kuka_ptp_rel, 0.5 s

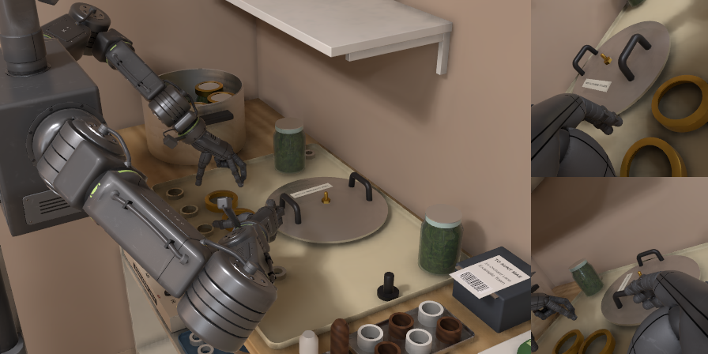R joints 47 72 -90 131 119 10 14, 373 -81 123, -8 94 -34, 100 8 0, 81, tips 12 -19 99, 18 98 99, 3 99 100, -11 99 97, -23 94 81. L joints 89 59 -119 130 34 -47 66, 426 153 64, 0 0 -100, -88 48 0, 81, tips 13 8 104, 20 -86 106, 5 -86 105, -8 -34 55, -18 -33 50. Torso joints 794. Base. Camera -90 -1122 832, 39 78 -49, 89 -46 -3

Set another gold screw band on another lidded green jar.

R: PTP_REL {A1 0.33, A2 0.07, A3 -0.19, A4 0.11, A5 0.42, A6 -0.01, A7 -0.25}
L: PTP_REL {A1 -1.83, A2 -1.18, A3 -1.00, A4 -1.67, A5 -3.95, A6 0.96, A7 2.91}
L: SET_thumb({thumb_x 0.0, thumb_y 2.1, thumb_z -1.0})
L: SET_index({index_x 0.0, index_y -3.0, index_z -1.1})
L: SET_middle({middle_x 0.0, middle_y -2.7, middle_z 0.0})
SET_torso({t1 -1.0})
